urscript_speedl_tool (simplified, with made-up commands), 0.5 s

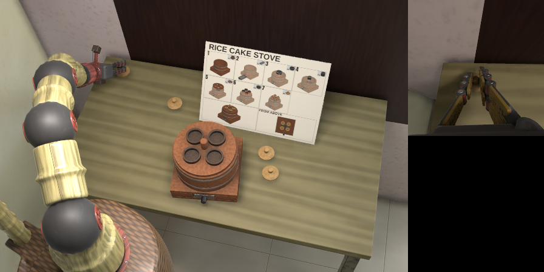R -447 1541 1302, 31 66 68, 95 -15 -29, 15. Base. Camera 2368, -7 85 53, 100 8 0

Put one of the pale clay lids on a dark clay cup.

speedl(in_tool([0.015, 0.029, -0.035, 0.00, 0.00, 0.02]), a=5)
rq_move(234)
set_base([0.000, 0.000, 0.000])
